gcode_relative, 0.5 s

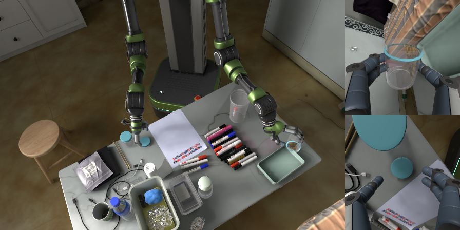R 621 -43 67, 0 0 -100, -100 -9 0, 77, tips 0 -48 145, 12 47 147, -12 47 147. L 509 686 108, 24 88 -41, 19 -45 -87, 47, tips 0 32 144, 12 -32 146, -12 -33 146. Camera 1139 417 1176, -51 -25 -82, -29 95 -12

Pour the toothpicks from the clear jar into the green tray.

T1 G91 G1 X0.7 Y0.7 Z-35.9 A0.0 B0.0 C0.0 S77.5
T2 G91 G1 X7.6 Y5.9 Z-13.4 A3.6 B16.9 C-7.2 S32.3
